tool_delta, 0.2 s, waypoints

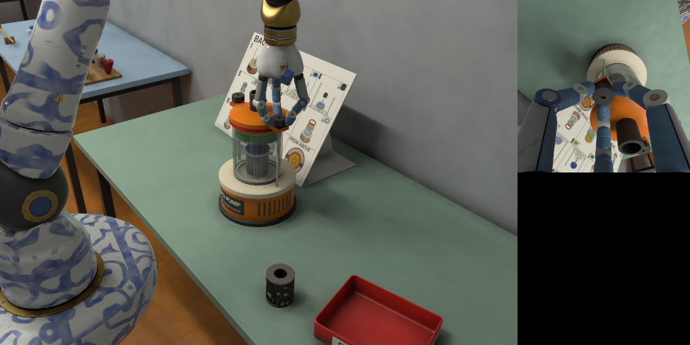R 41 411 867, 1 100 0, -91 1 41, 25, tips 0 -21 147, 17 10 147, -18 10 147. Base. Camera 665, 0 53 85, 100 0 0

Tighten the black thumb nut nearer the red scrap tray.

R500500500500500533483t500517492i483491489m518490489 B500500500
